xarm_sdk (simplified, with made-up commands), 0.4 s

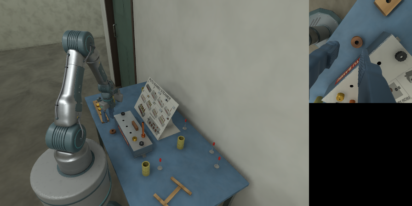R 305 342 140, 1 -1 -100, 90 43 0, 44. Base. Camera 87 -681 1009, 38 70 -60, 88 -47 1
arm.set_servo_cartesian([304.8, 342.3, 140.2, 179.7, 0.5, 115.6])
arm.set_gripper_position(415)
base.move(0.0, 0.0, 0.0)

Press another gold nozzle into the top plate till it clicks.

arm.set_servo_cartesian([289.8, 446.6, 138.9, 179.9, 0.0, 103.0])
